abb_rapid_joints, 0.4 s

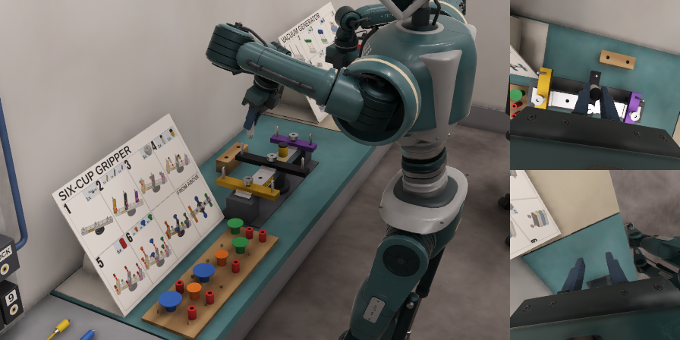R joints 67 87 -74 127 -96 85 -39, 326 -359 172, 0 0 -100, -98 17 0, 39. L joints 108 12 -115 107 -100 66 -84, 445 3 188, 34 0 -94, -2 -100 0, 19. Torso joints 493. Base. Camera -351 1486 1027, 40 -76 -50, -88 -47 0
T_ROB_R: MoveAbsJ [66.9,86.6,-74.3,127.1,-95.5,85.4,-39.4], vmax, fine, tool0;
T_ROB_R: g_MoveTo 38.7;
T_ROB_L: MoveAbsJ [108.0,12.3,-115.1,107.0,-100.1,66.2,-83.7], vmax, fine, tool0;
T_ROB_L: g_MoveTo 18.6;
Set_torso [492.7];
Set_base [0.0,0.0,0.0];

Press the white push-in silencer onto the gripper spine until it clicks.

T_ROB_L: MoveAbsJ [107.2,20.9,-120.7,123.4,-110.8,65.7,-73.1], vmax, fine, tool0;
T_ROB_L: g_MoveTo 0.0;
